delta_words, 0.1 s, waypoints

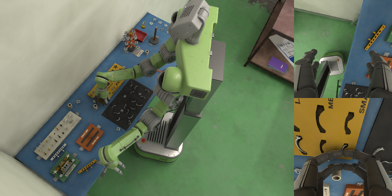R -192 1494 742, -8 98 -17, 92 0 -40, 0, tips 19 -7 130, 18 6 131, -18 6 130, -18 -6 130. L -90 1377 284, 0 100 0, -93 0 38, 126, tips 18 74 147, 18 -74 147, -18 -74 147, -18 74 147. Base. Camera 1505, 8 88 47, 100 -9 0

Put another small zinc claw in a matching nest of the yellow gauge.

R down 1 tipaway 0t500498500i500501500m500501500r500499500 L right 0 B500500500
